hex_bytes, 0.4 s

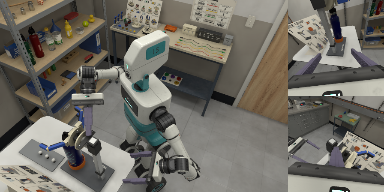R -202 771 521, 7 59 -80, -100 0 -9, 0. L -30 994 478, -89 43 14, 20 9 98, 128. Base. Camera 1134, 3 72 70, 100 -4 0

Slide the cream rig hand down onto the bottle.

5BE8069B8800800800FFF800800800800800800000800800800
